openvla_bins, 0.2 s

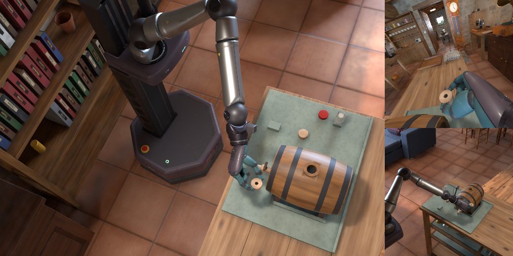R 208 181 1371, 66 71 23, -67 70 -23, 17, tips 15 24 125, 15 68 125, 6 44 63, -10 41 57, -22 41 51. Base. Camera 1547, -14 -42 -90

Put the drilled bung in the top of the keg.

150 101 116 127 126 120 6 128 128 128 128 128 128 128 128 128 128 129 127 128 128 128 128 128 128
